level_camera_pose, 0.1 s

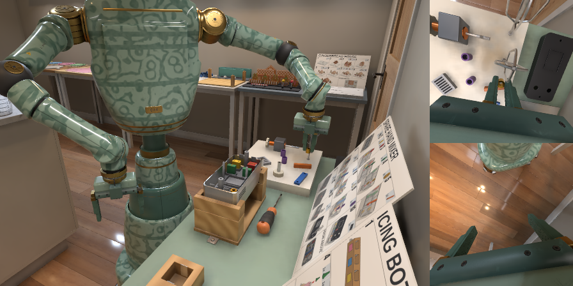R -281 509 679, 0 100 0, 96 0 29, 110. L 334 387 893, 7 99 15, 90 0 -44, 15. Base. Camera 1283, 0 38 92, 100 0 0
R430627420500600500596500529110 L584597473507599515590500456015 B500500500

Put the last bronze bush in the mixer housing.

L583583473507599515589501455007
